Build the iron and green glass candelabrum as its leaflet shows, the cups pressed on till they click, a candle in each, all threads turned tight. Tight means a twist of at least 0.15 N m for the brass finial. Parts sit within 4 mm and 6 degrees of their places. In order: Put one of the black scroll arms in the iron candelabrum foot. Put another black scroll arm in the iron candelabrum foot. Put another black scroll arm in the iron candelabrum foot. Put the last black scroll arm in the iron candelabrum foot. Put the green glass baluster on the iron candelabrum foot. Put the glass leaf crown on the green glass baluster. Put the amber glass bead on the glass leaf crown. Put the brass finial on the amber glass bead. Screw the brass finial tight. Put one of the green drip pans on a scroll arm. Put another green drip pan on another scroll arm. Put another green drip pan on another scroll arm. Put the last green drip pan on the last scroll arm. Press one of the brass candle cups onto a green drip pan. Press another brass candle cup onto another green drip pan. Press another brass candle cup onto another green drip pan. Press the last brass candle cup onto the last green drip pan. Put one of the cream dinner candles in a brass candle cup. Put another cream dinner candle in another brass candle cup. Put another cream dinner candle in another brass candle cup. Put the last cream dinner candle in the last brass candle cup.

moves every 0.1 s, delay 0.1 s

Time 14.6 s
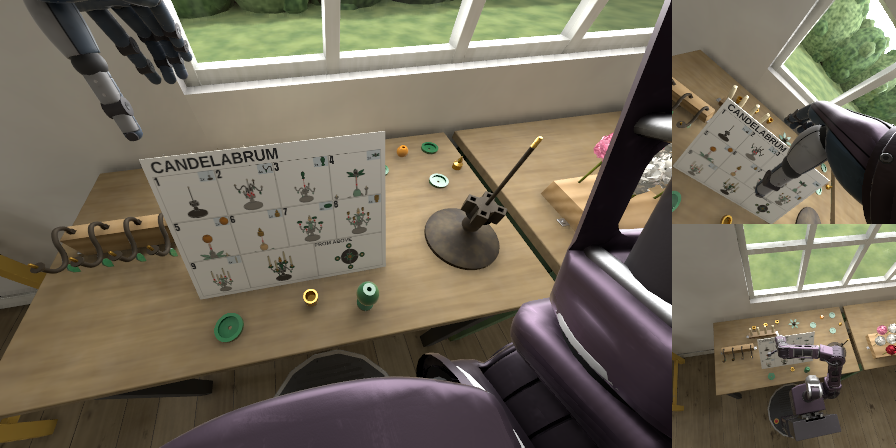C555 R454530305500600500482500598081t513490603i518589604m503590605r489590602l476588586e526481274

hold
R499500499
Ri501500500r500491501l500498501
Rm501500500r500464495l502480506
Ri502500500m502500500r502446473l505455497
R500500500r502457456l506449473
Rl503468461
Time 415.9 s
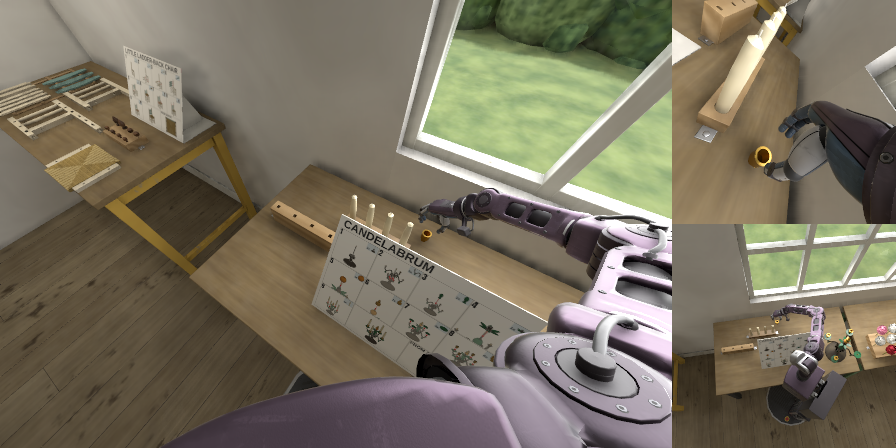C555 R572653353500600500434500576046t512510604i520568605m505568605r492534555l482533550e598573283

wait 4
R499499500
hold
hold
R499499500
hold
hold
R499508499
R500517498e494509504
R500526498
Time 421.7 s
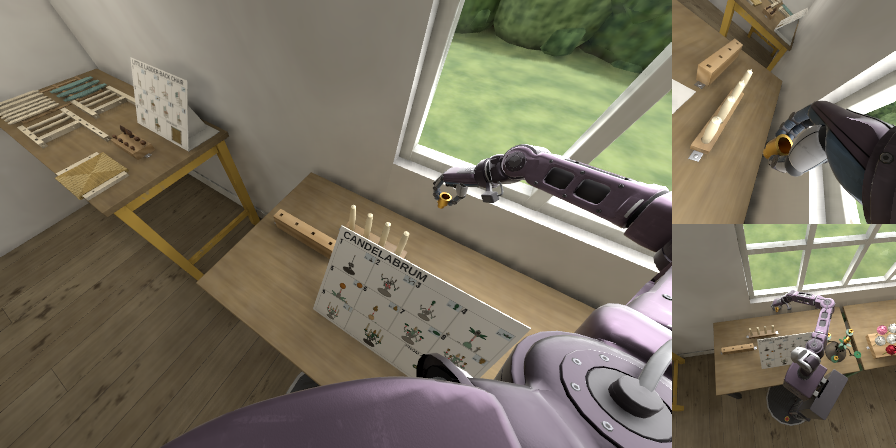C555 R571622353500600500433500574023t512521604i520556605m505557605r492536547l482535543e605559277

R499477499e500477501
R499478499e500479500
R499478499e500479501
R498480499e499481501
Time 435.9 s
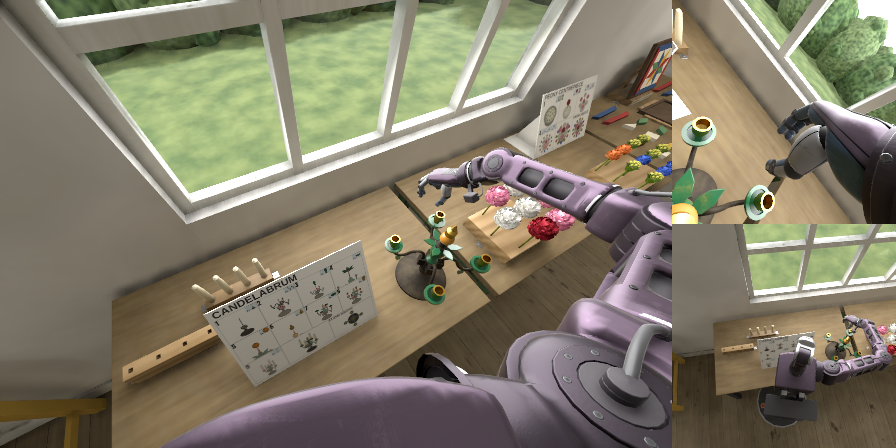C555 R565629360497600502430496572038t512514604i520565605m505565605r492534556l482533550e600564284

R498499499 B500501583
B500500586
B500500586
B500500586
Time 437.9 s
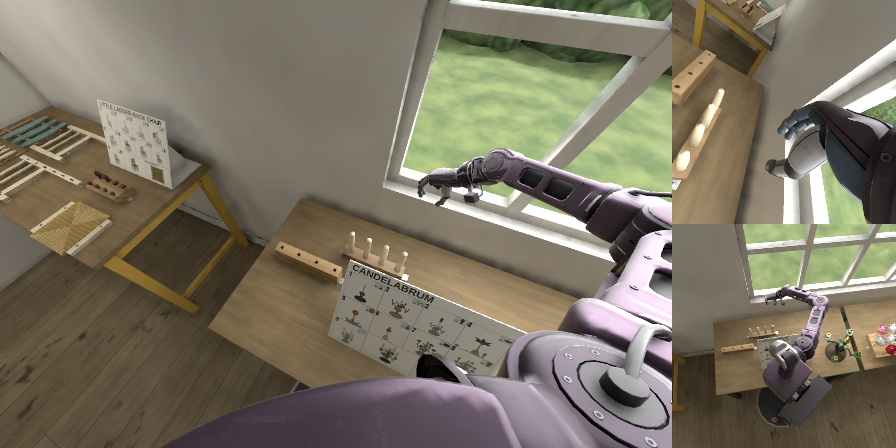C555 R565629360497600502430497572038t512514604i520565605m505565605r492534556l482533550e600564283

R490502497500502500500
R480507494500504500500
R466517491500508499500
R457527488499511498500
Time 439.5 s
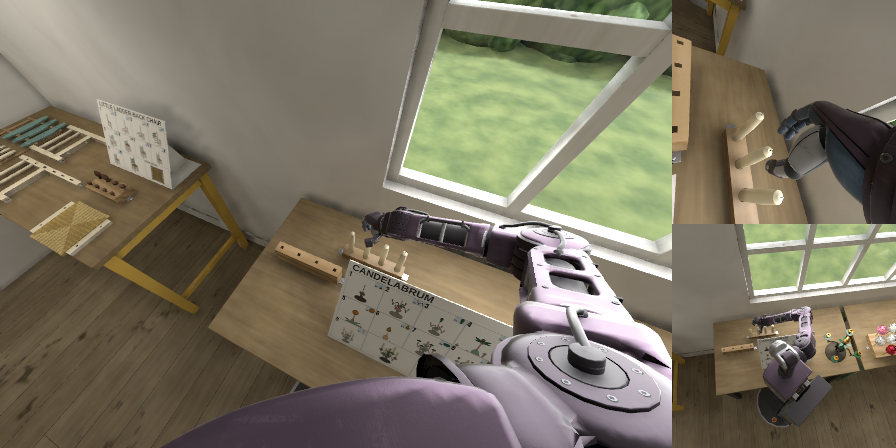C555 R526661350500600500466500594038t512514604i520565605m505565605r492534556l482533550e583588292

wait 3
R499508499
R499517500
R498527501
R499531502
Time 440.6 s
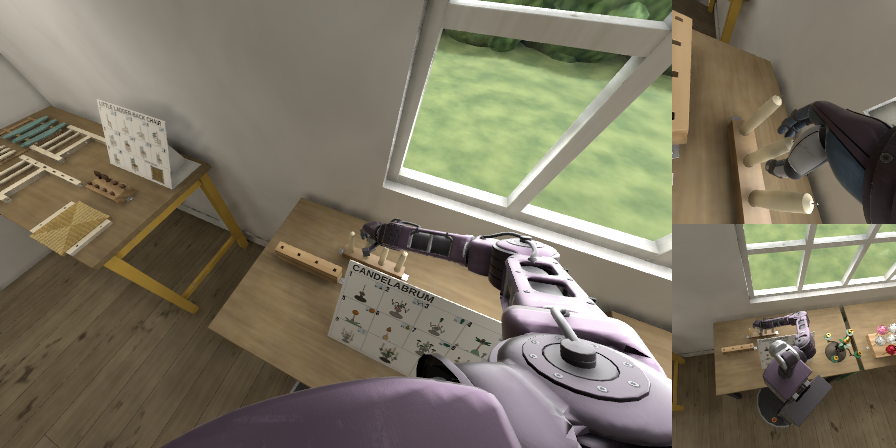C555 R526676351500600500466500594038t512514604i520565605m505565605r492534556l482533550e576596291

R499509499
Re498500502
hold
hold
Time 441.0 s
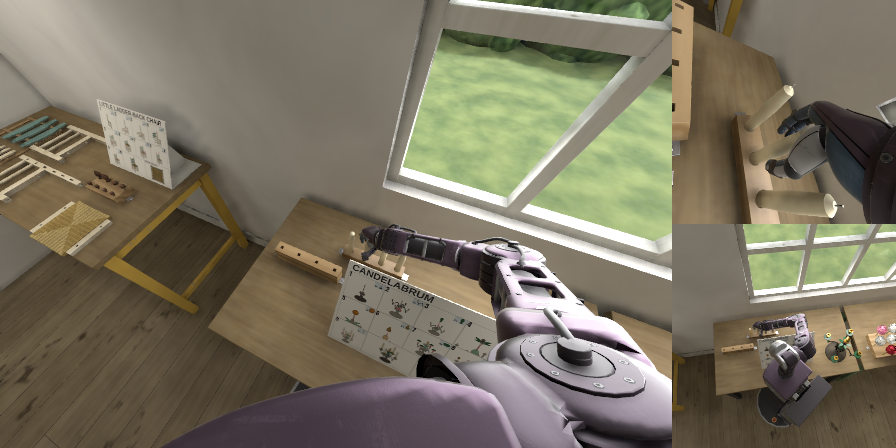C555 R525681351500600500466500594038t512514604i520565605m505565605r492534556l482533550e574598291

R500499499
Rt501511500i498496500m498496501
Rt501510501i499496501
Rt501511500i500496501m498496501
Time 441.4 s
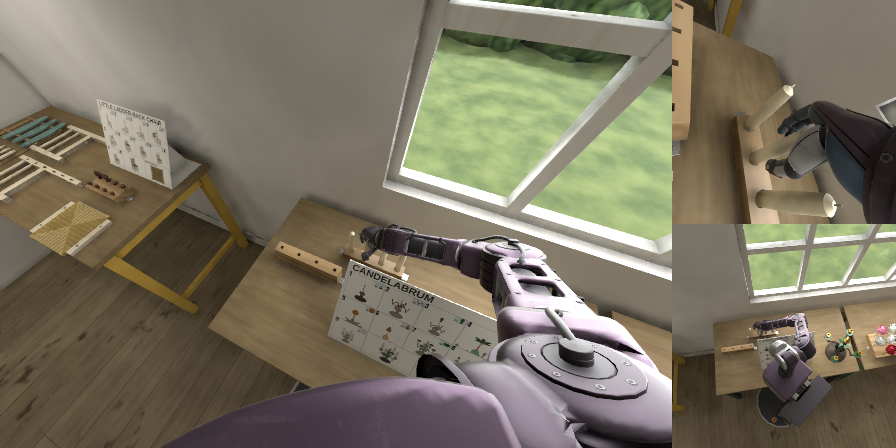C555 R526680351500600500466500594035t513516604i519564605m504564605r492534556l482533550e574598291

Rt501506500i500496501m499495501
Ri500496501m500495500
Ri500495500m500494499
Ri500494499m501493499
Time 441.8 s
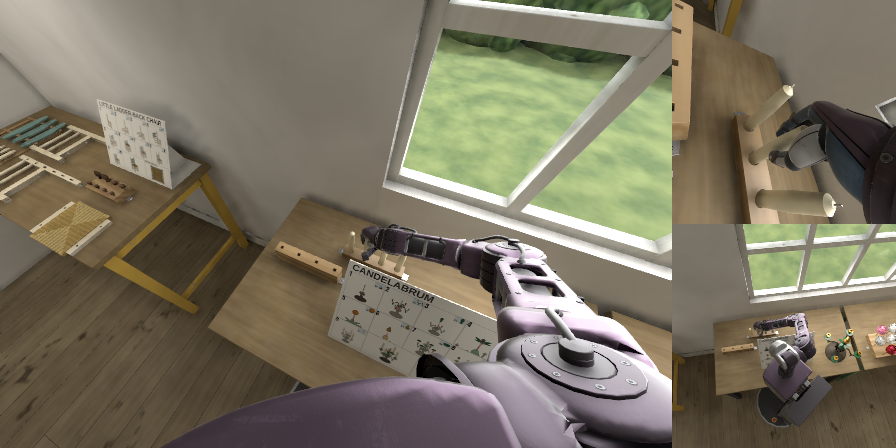C555 R526680351500600500466500594019t514527605i519559606m503558606r492534556l482533550e574598291

Ri499493499m500494499
Rt500502500i499493499m500494499
Rt500504499i499493499m500493498
Rt500506498i499491497m501493497
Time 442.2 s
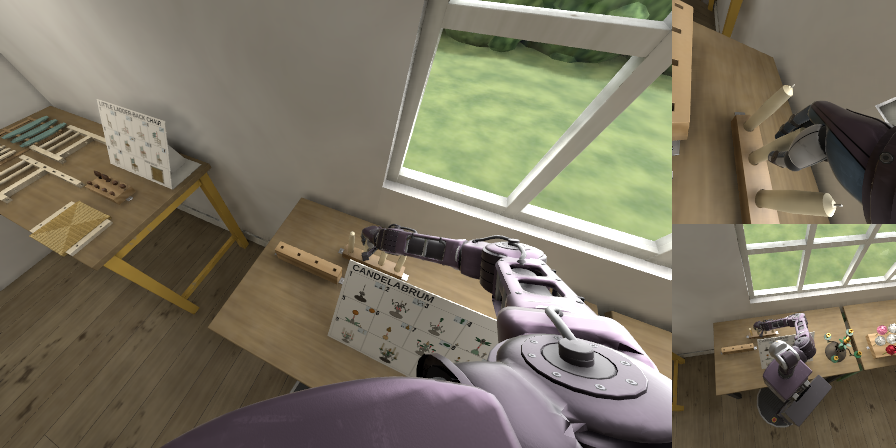C555 R526680351500600500466500594015t514525605i518553606m503552605r492534556l482533550e574598291

Rt499507498
Rt499509498i499494498m501496498
R499499499t499513497
R499494499
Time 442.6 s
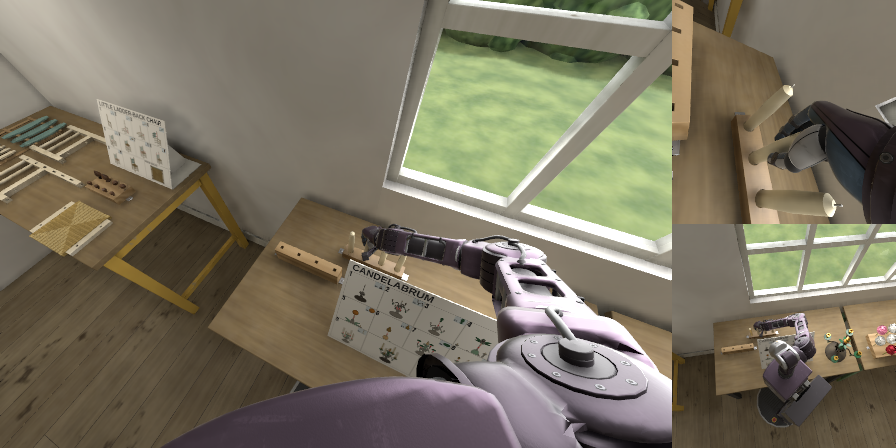C555 R526680351500600500466500594014t513523605i518550605m503549604r492534556l482533550e574598291

R499489499
R499485500
R499483500
R499480500
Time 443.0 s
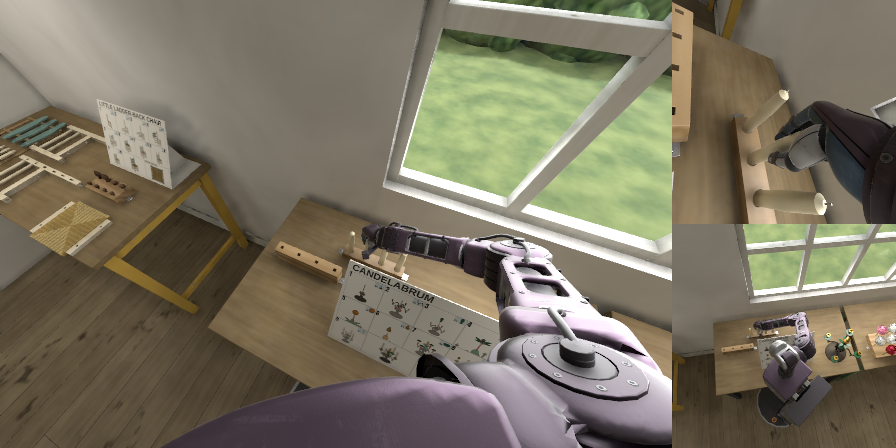C555 R526677351500600500466500594014t513524605i518551606m504549605r492534556l482533550e576596291

R500477500
R503468502500499500500
R507458505500497500500
R512446510500493500500
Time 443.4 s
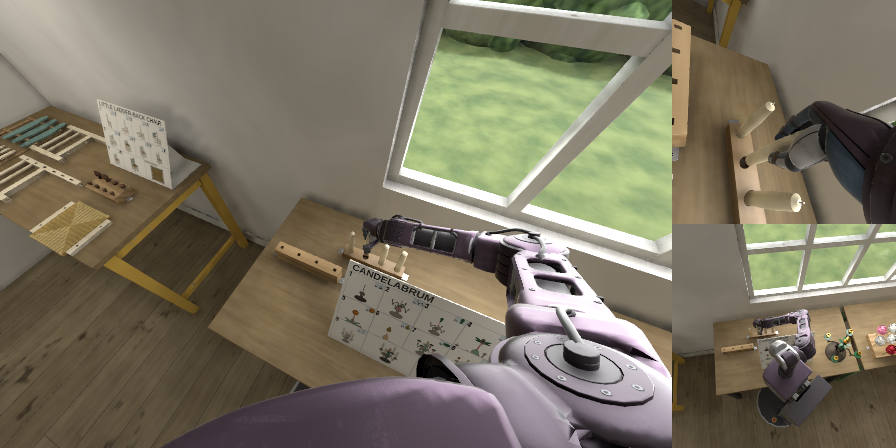C555 R526668351500600500466500594014t513524605i518551606m504550605r492534556l482533550e580592292

R516437513500490500500e525453506
R519433515500488500500
R519432515499488500500
R518434514499488500500
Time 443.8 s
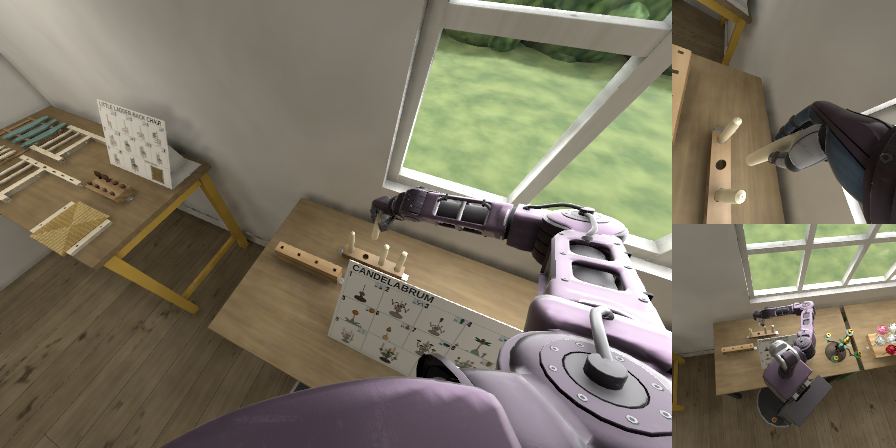C555 R532646356500600501456499590014t513524605i518551606m504550605r492534556l482533550e588576293

R517439513499489500500
R515448512500491500500
R512458510500494500500
R509470508
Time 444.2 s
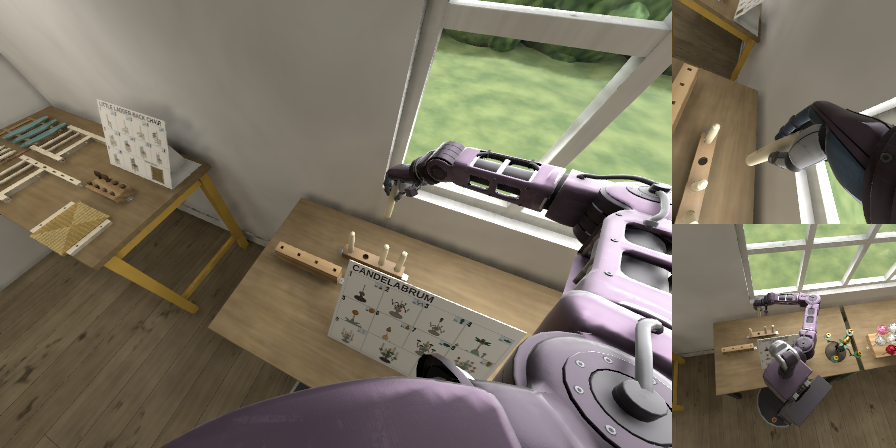C555 R539623361500600500443500582014t513524605i518551606m504550605r492534556l482533550e594563292

R507480506500498500500
R503489503
hold
hold
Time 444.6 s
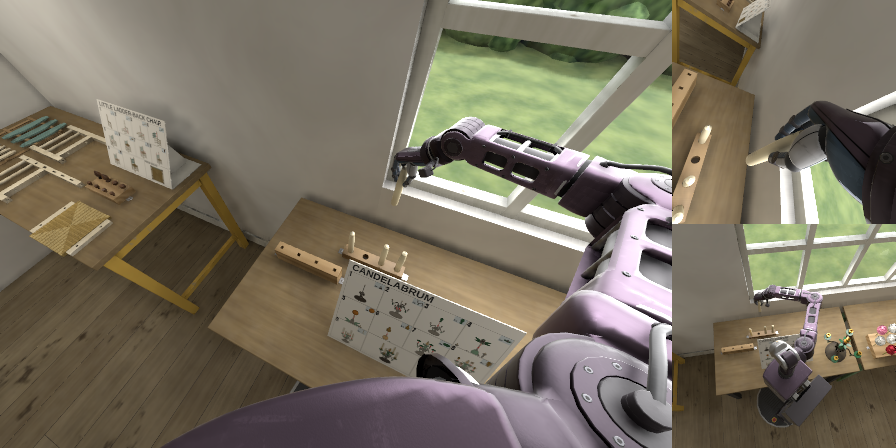C555 R542615364500600500440500580014t513524605i518551606m504550605r492534556l482533550e595560292

hold
hold
hold
R499500499
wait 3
B500500498
B500500492
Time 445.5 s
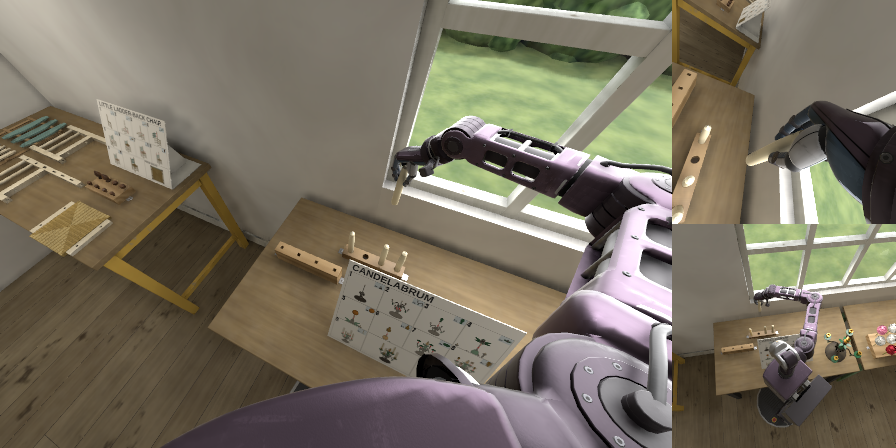C555 R542614364500600500440500580014t513524605i518551606m504550605r492534556l482533550e595560292

B500500483
R499499498 B500500473
B500500463
B500500454
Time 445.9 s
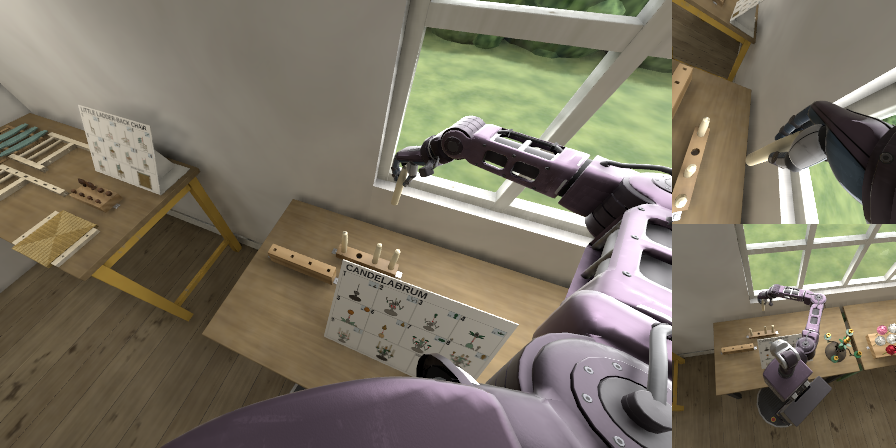C555 R542614364500600500440500580014t513524605i518551606m504550605r492534556l482533550e594560293

B500500446
B500501439
B500501432
B500500426
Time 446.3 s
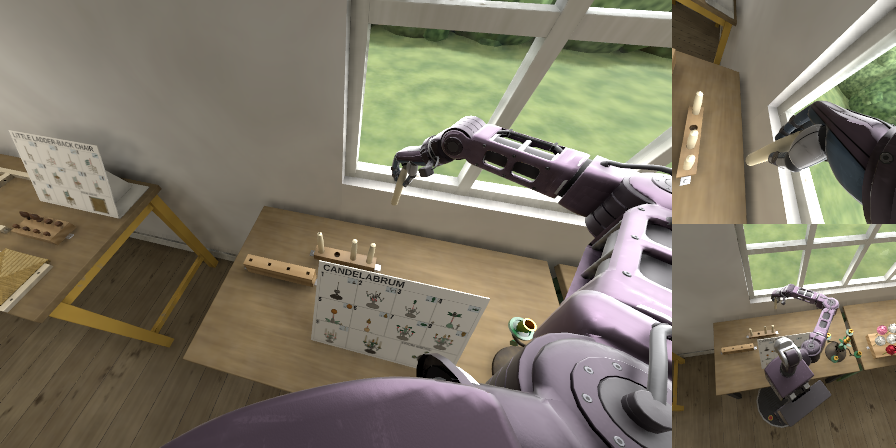C555 R542615364500600500440500580014t513524605i518551606m504550605r492534556l482533550e593560294

B500500422
B500500419
B500500416
B500500417
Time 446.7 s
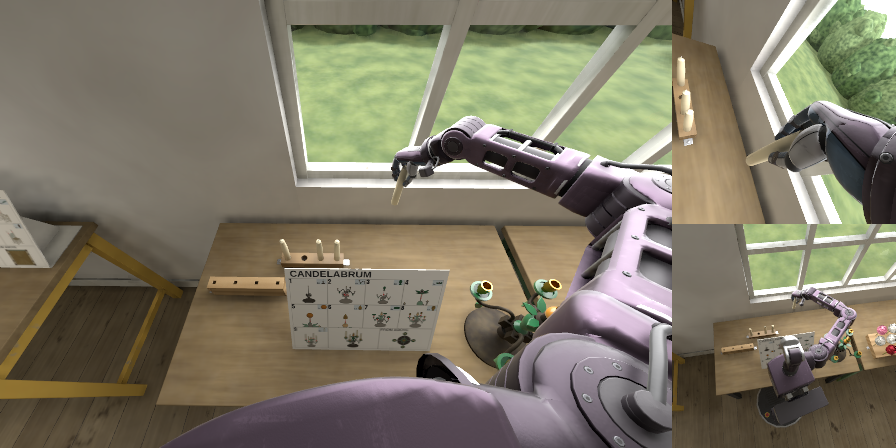C555 R542614364500600500440500580014t513524605i518551606m504550605r492534556l482533550e595560292

R498499499500500499500 B500500415
B500500417
B500501419
R499500498 B499501424
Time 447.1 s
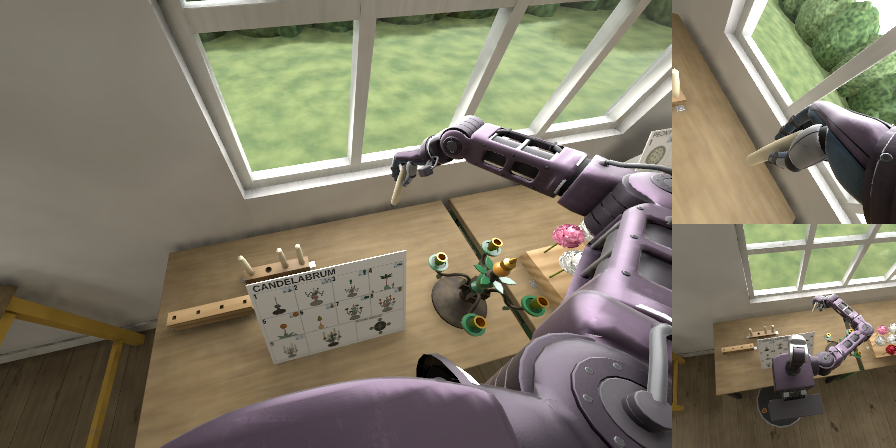C555 R542614364501600500440500580014t513524605i518551606m504550605r492534556l482533550e592560295

B499500428
R499499498 B500500433
B500500440
B500500447
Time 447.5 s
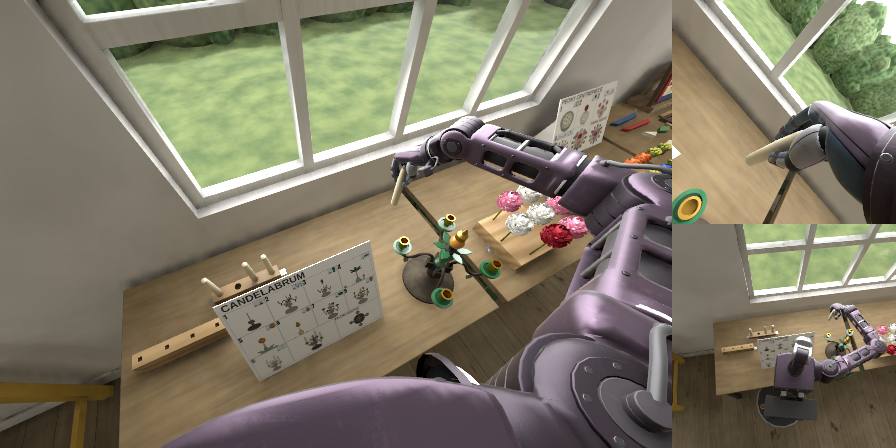C555 R542614364501600500440500580014t513524605i518551606m504550605r492534556l482533550e593560295

B500500455
B500500463
B500500473
B500500482
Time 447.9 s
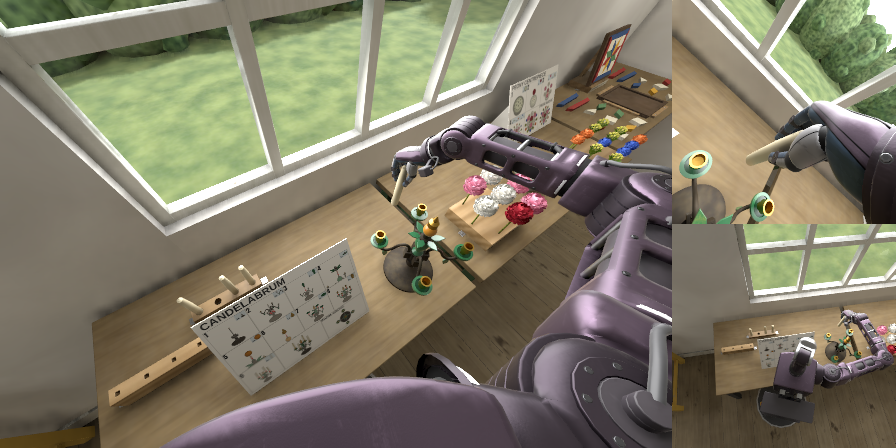C555 R542614364501600500440500580014t513524605i518551606m504550605r492534556l482533550e594560293

hold
hold
hold
R505498502500499500500 B500500500
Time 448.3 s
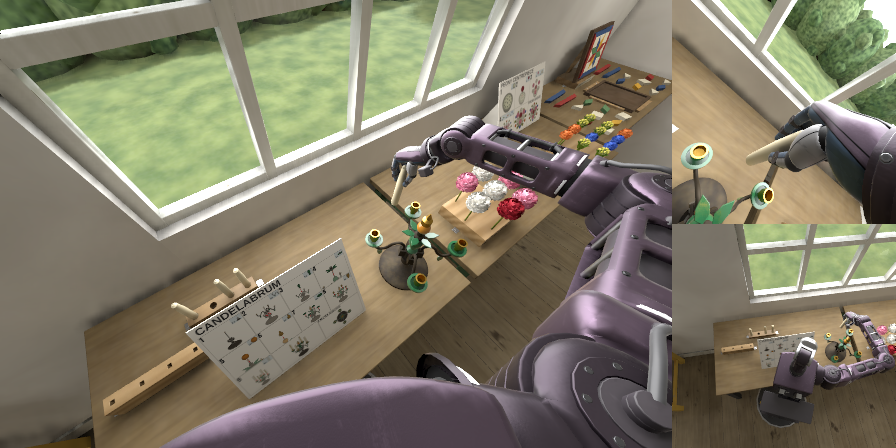C555 R542614364501600500440500580014t513524605i518551606m504550605r492534556l482533550e594560292

R513499506500497500500
R525504512500493500500
R533510516500489500500
R537515519500486500500
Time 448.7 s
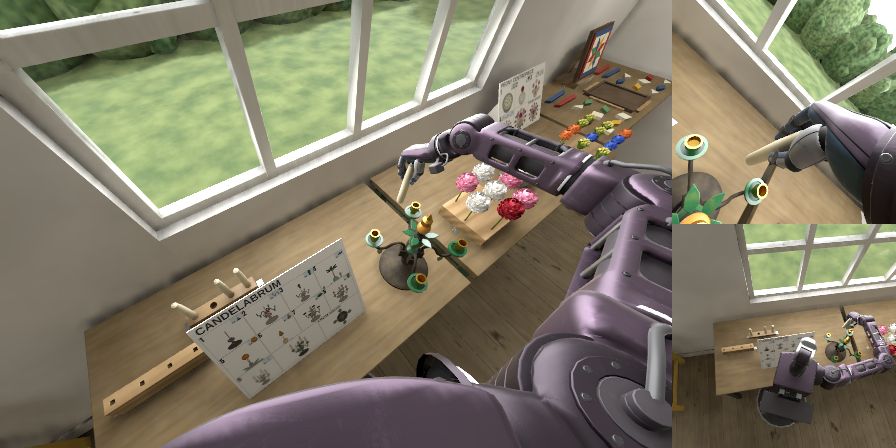C555 R549615367500600500436500576014t513524605i518551606m504550605r492534556l482533550e595561292

R536518518500486500500
R530518515501488499500
R524516512501491499500
R515513507501494499500
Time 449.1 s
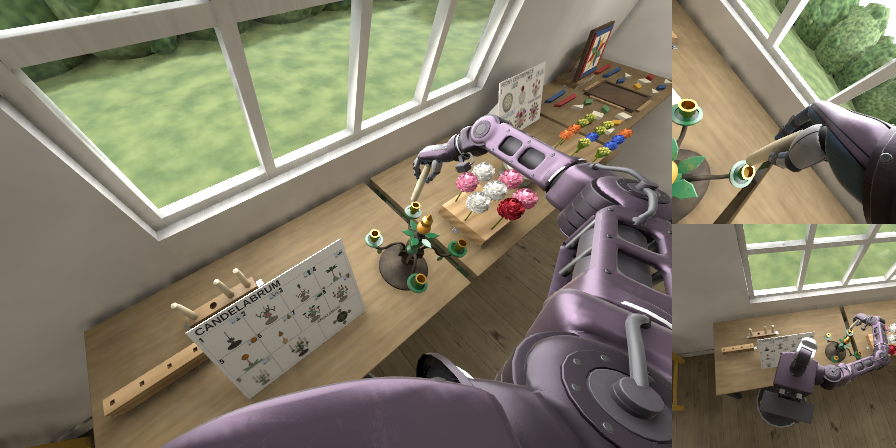C555 R562622374500600500424500565014t513524605i518551606m504550605r492534556l482533550e590565295

R509510503
R504506501
hold
hold
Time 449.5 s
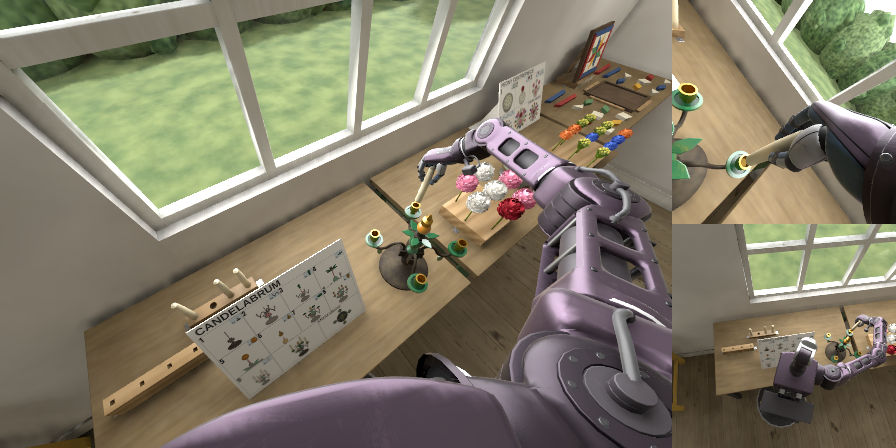C555 R566626376501600500421500562014t513524605i518551606m504550605r492534556l482533550e587568298

hold
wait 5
R500498498
hold
hold
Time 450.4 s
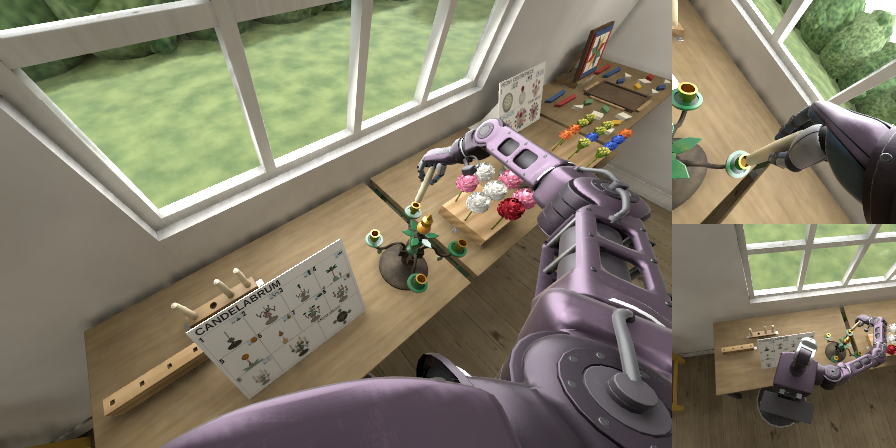C555 R566626376501600500421500562014t513524605i518551606m504550605r492534556l482533550e586568298

hold
R499502502497499500500
R498505504494499500500
R496508505493500499500
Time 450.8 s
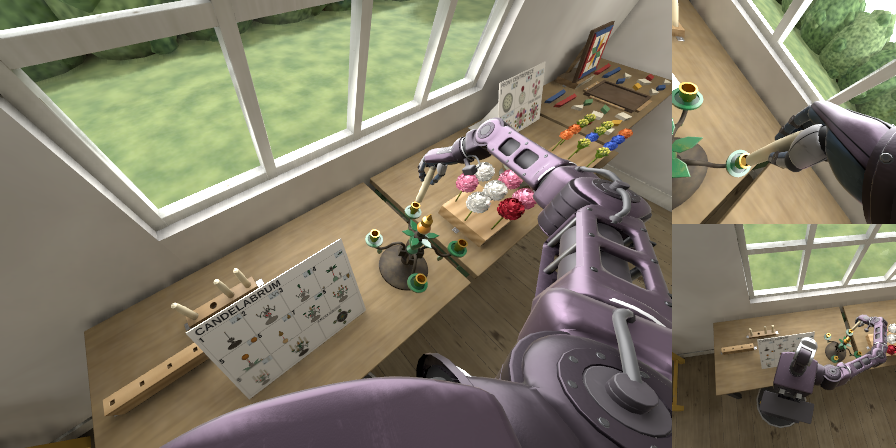C555 R566626376501600499421501561014t513524605i518551606m504550605r492534556l482533550e586569299

R496507503495500499500
R498504501
hold
hold
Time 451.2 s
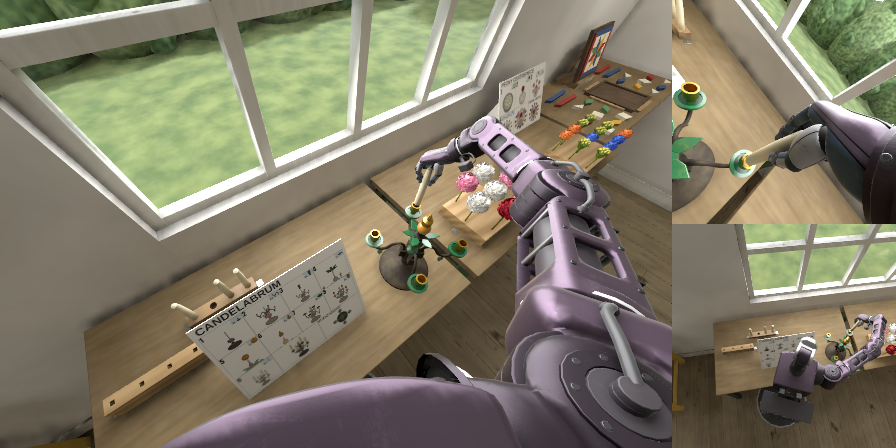C555 R565629377501600492421506561014t513524605i518551606m504550605r492534556l482533550e579570304

hold
hold
R499500498
R499502498
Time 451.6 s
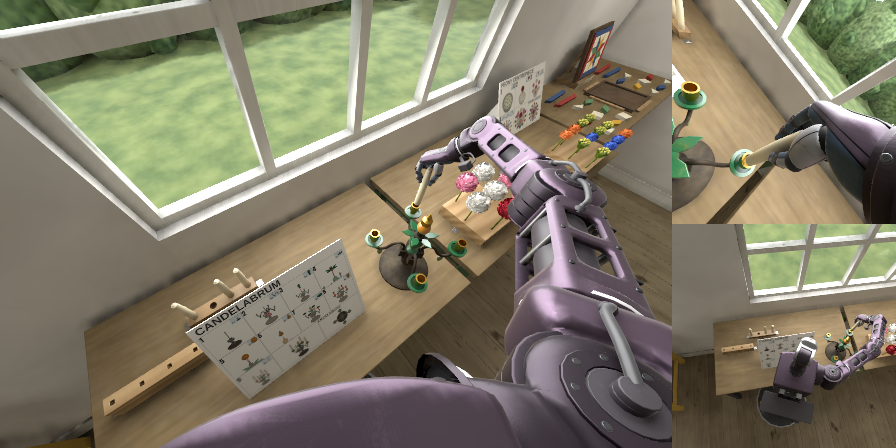C555 R565629377501600492421506561014t513524605i518551606m504550605r492534556l482533550e578570304

R499504498
R498505498
R498505498
R499505498
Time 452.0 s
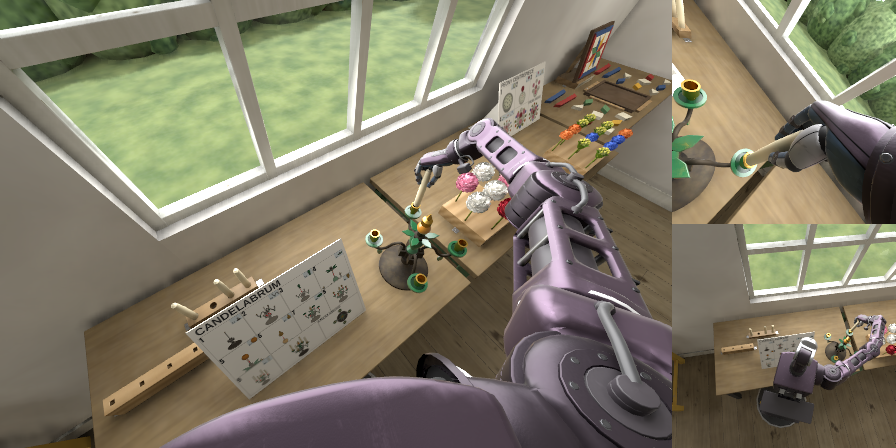C555 R565631377501600492421506561014t513524605i518551606m504550605r492534556l482533550e578571305

R499505499
R499505498
R499505498
R499505498
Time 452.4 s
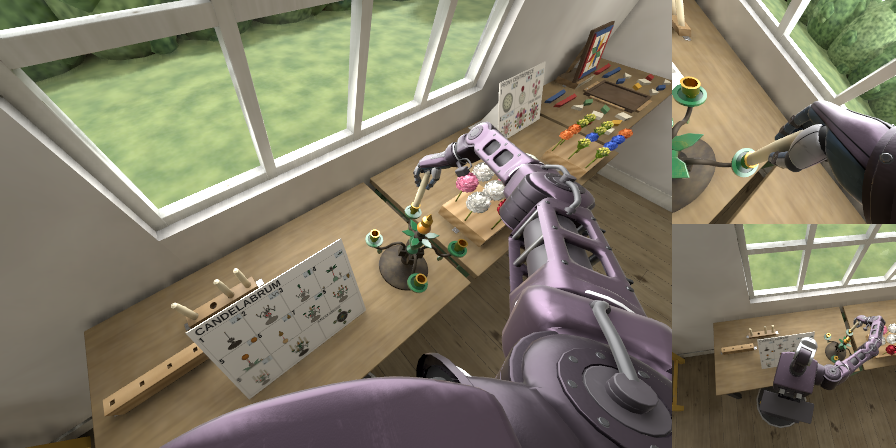C555 R565633377501600492421506561014t513524605i518551606m504550605r492534556l482533550e576572305

R499504498
R499504498
R499504498
R499505498
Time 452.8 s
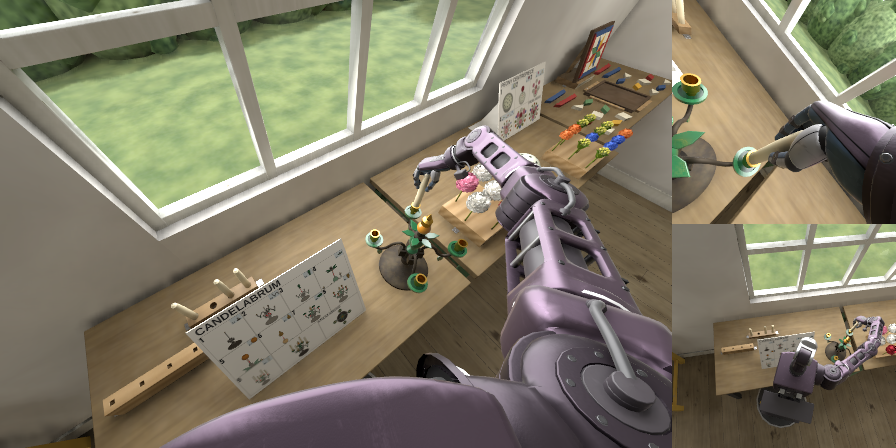C555 R565635377501600492421506561014t513524605i518551606m504550605r492534556l482533550e575573305

R499505498
R499505498
R499503498
R499498498
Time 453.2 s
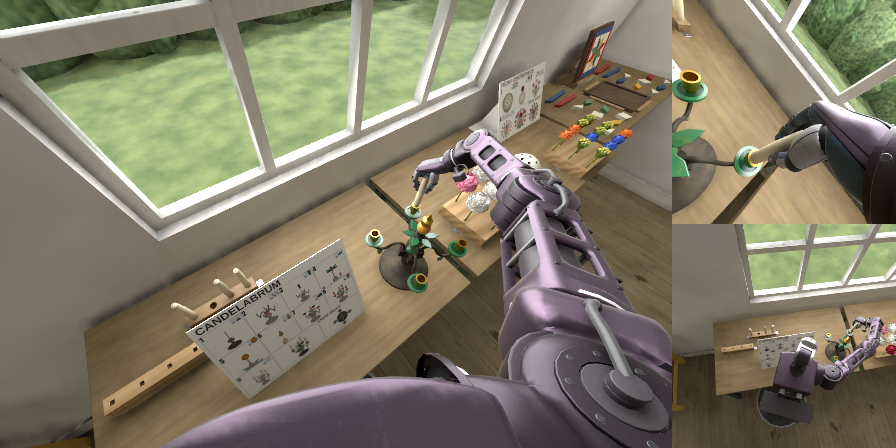C555 R565638377501600493421505561014t513524605i518551606m504549605r492534556l482533550e574574306

hold
hold
hold
hold
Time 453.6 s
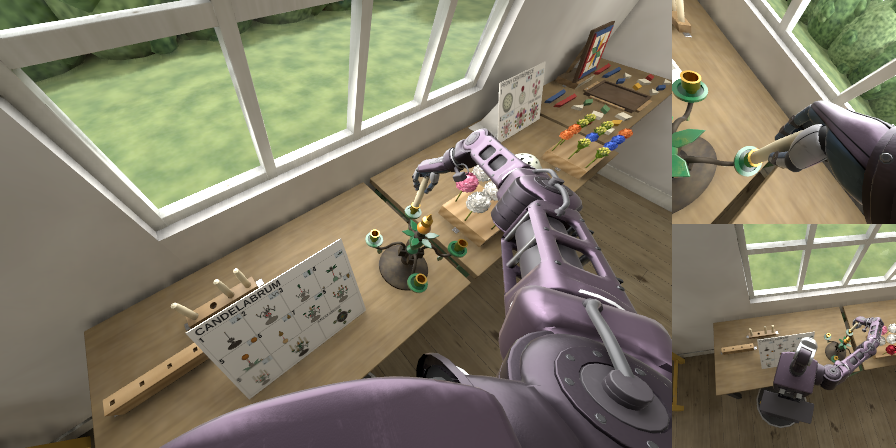C555 R565637377501600492421506561014t513524605i518551606m504549605r492534556l482533550e574574306

R499499498
Rt499503500i500496499m500497499
Rt500501500i500499500m500499500
Rt500499500i500501500m500501500
Rt500498499i499504500m500504500
Rt500496499i499505500m500506500
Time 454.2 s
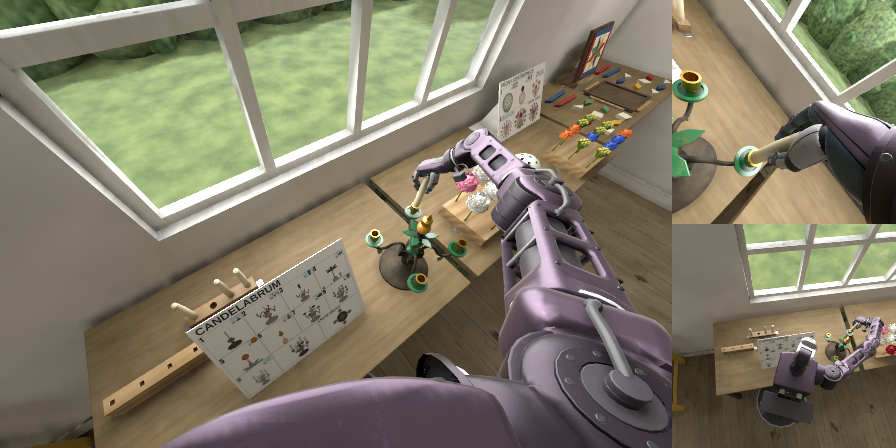C555 R565637377501600492421506561016t513522606i518552606m503550605r492534556l482533550e574574306

Rt500490499i500513499m500513500
Rt500493499i502510499m501511500
Rt500497500i502506500
Ri502501500m501502500
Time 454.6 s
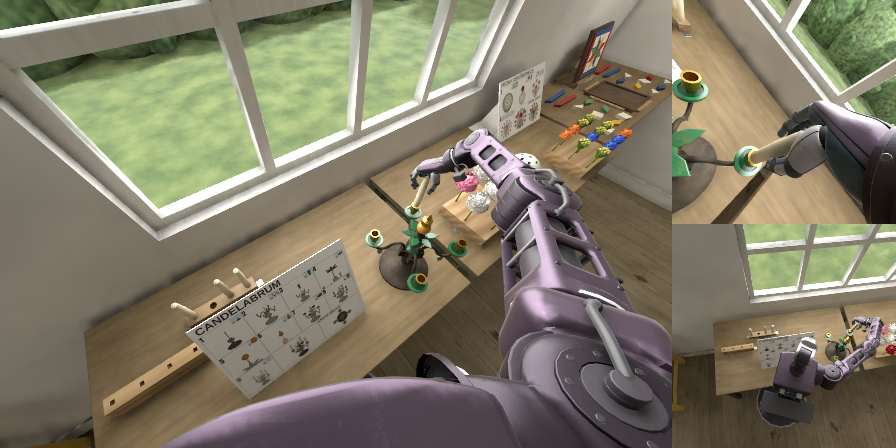C555 R565637377501600492421506561035t513514605i518563605m504561605r492534556l482533550e574574306

Rt500501500m501500500
R499498499
R499492498
R499484498
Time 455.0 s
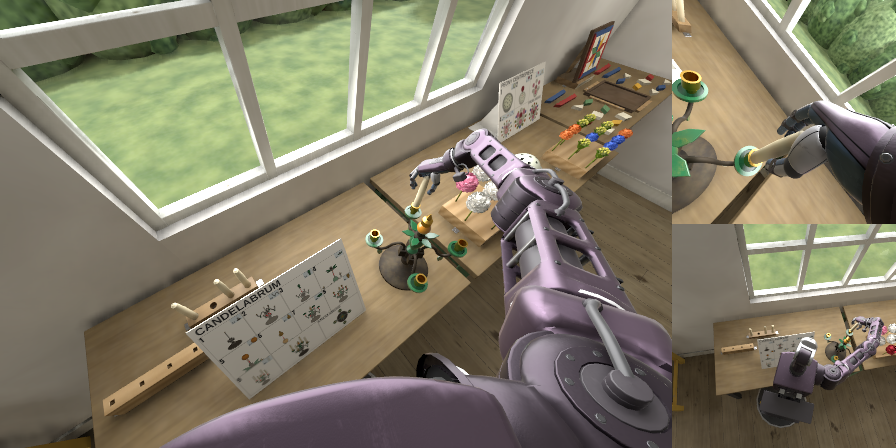C555 R565637377501600492421506561036t513515605i520563605m505563605r492534556l482533550e574574306

R500475498
R499469498
R498468498
R498470498
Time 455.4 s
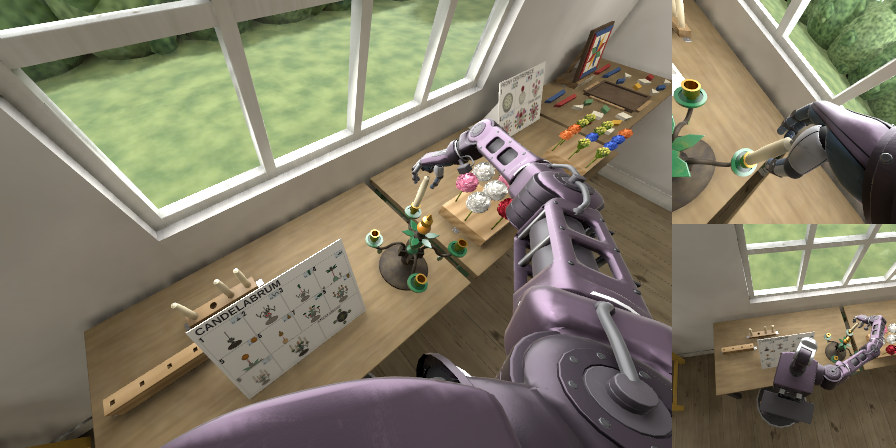C555 R566629377502600492421506561036t513515604i520563605m505563605r492534556l482533550e579570304

R499477499
R499483499
R499491499
hold
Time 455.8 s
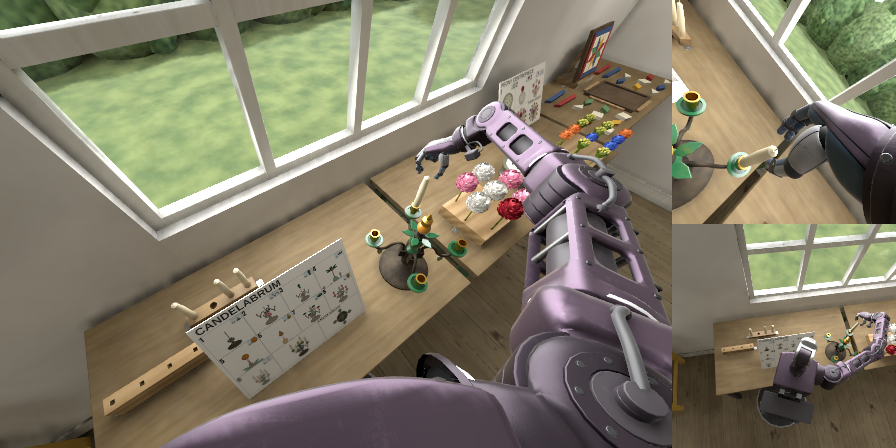C555 R565620377502600492421506561036t513515604i520563605m505563605r492534556l482533550e582566303

R499498499
hold
hold
R493494492
R486489485500498500500
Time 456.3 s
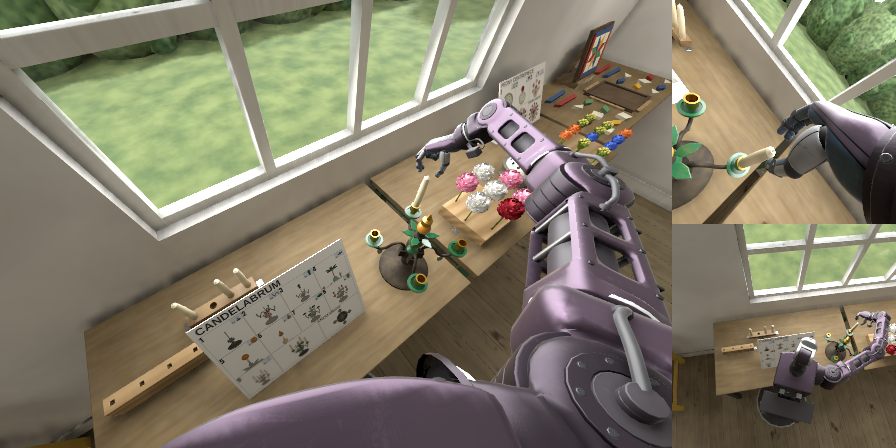C555 R565619377501600492421506561036t513515604i520563605m505563605r492534556l482533550e582566303

R475486473501496500500
R466488464502494501500e528492475
R464492461502494501500e525492476
R467497465502494501500
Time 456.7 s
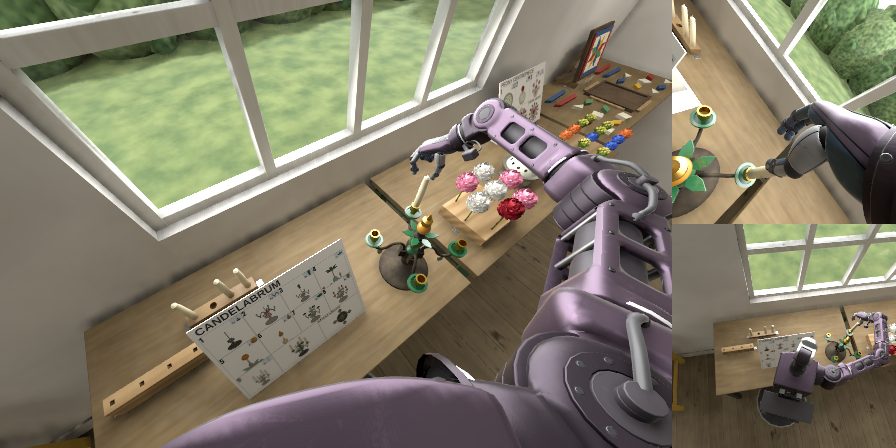C555 R557615369502600494418505558036t513515604i520563605m505563605r492534556l482533550e590564296

R475501475
R483505484500498501500
R492504492
R496502496
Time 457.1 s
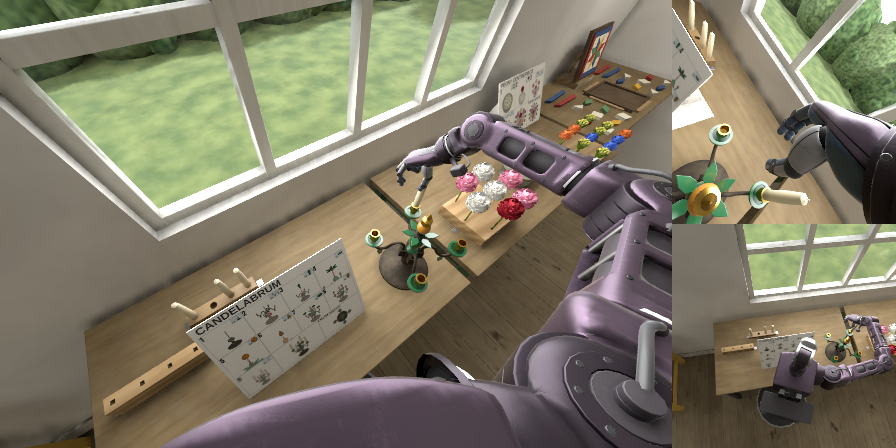C555 R548615359502600496415503553036t513515604i520563605m505563605r492534556l482533550e595563291

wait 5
R499500499
hold
hold
hold
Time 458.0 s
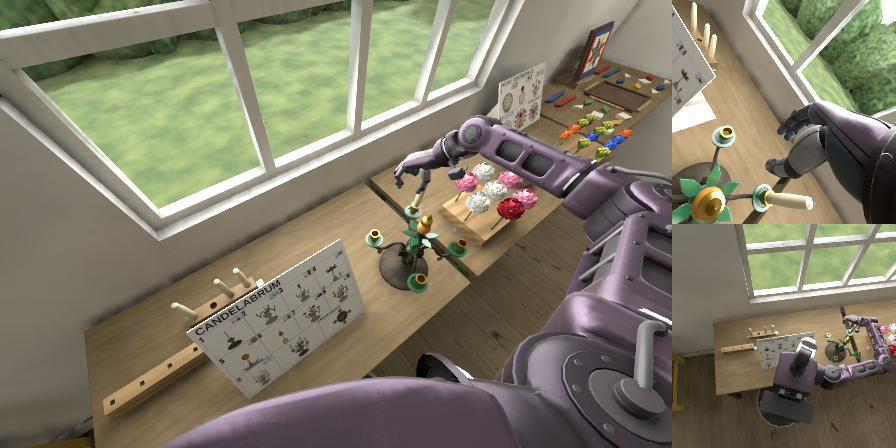C555 R547616358501600496415503553036t513515604i520563605m505563605r492534556l482533550e595563291

B500500502
B500501509
B500502518
R498500500 B500502528
B500503538
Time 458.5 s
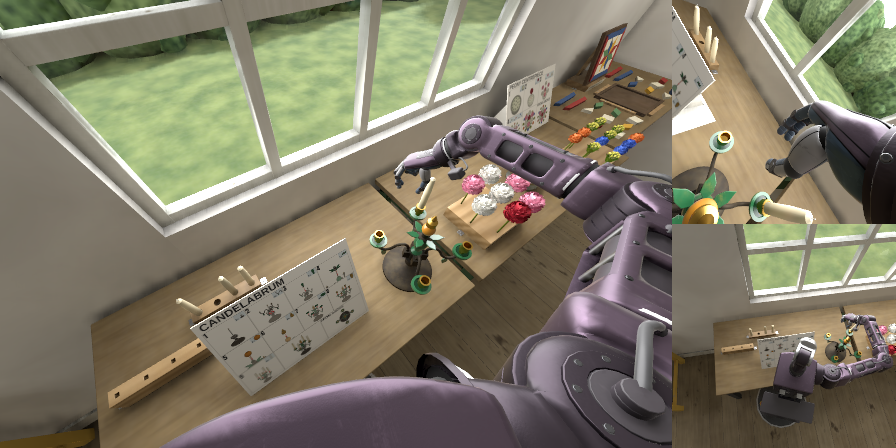C555 R547616359501600496415503553036t513515604i520563605m505563605r492534556l482533550e596563290

B500504547
B500505555
R498499499 B500505561
B500505568
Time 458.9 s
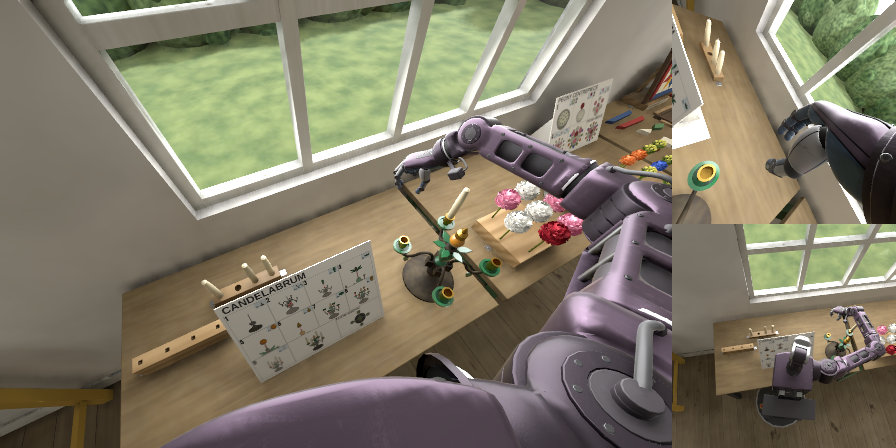C555 R547616359501600496415503553036t513515604i520563605m505563605r492534556l482533550e597563289

B500506575
B500507579
B500507581
B500506583
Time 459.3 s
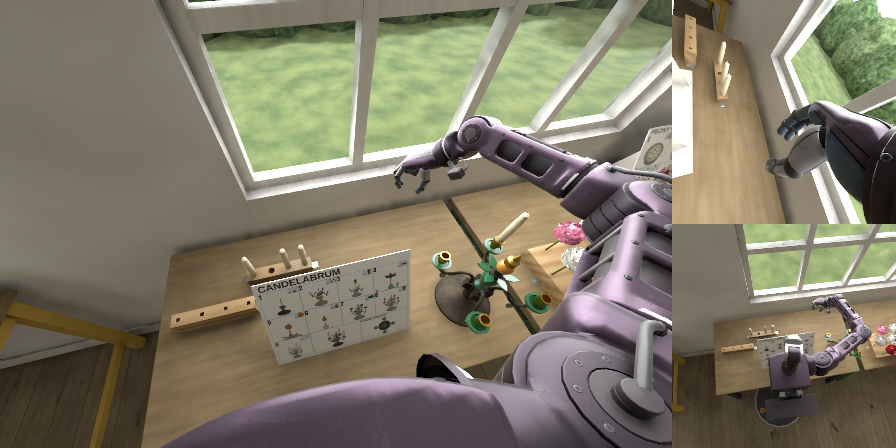C555 R547616359501600496415503553036t513515604i520563605m505563605r492534556l482533550e595563291

B500507585
B500507584
B500507581
B500506580
